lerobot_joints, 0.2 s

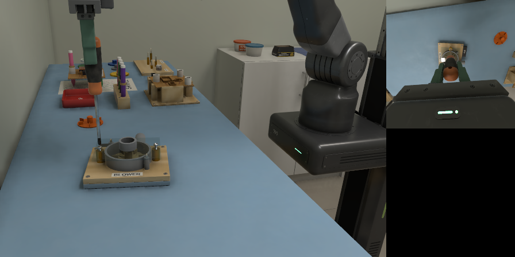R joints -20 47 41 0 92 -159, 687 161 1051, -1 0 -100, -1 -100 0, 31. Torso joints 409. Base. Camera 682 799 1172, -26 -89 -38, -96 27 3
{"j1.pos": -20.1, "j2.pos": 47.5, "j3.pos": 41.1, "j4.pos": 0.0, "j5.pos": 92.0, "j6.pos": -159.2, "grip.pos": 28, "t1.pos": 409.2, "forward.pos": 0.0, "left.pos": 0.0, "turn_left.pos": 0.0}

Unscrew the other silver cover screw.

{"j1.pos": -19.9, "j2.pos": 47.4, "j3.pos": 41.0, "j4.pos": 0.3, "j5.pos": 92.2, "j6.pos": -132.5, "grip.pos": 19, "t1.pos": 409.3, "forward.pos": 0.0, "left.pos": 0.2, "turn_left.pos": 0.0}
